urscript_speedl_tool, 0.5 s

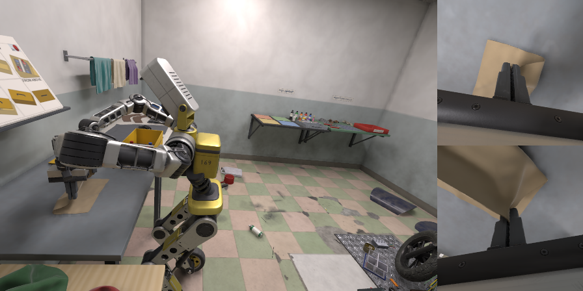R -520 506 830, 0 100 0, -83 0 56, 2. L -484 508 635, 0 100 0, -94 0 -33, 2. Base. Camera 1400, 5 35 94, 99 -13 0

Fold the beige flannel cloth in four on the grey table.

speedl(in_tool([-0.040, -0.028, 0.068, 0.01, 0.01, -0.09]), a=5) # right
rq_move(255) # right
speedl(in_tool([0.000, -0.055, 0.065, 0.00, 0.00, -0.02]), a=5) # left
rq_move(248) # left
set_base([0.000, 0.000, 0.000])
